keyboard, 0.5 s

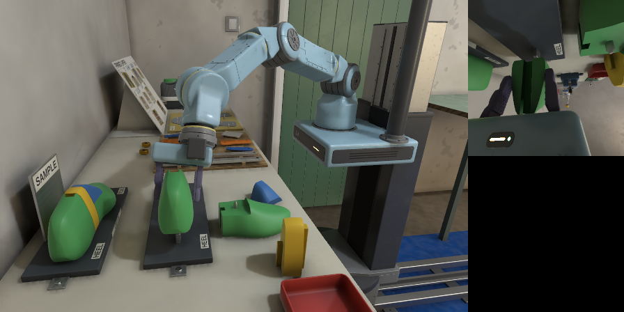R -71 260 482, -6 86 -51, 99 11 6, 55. Camera 1162, 0 36 93, 100 -1 0

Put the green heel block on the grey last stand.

> d1 f13 w5 i1 q1 x9
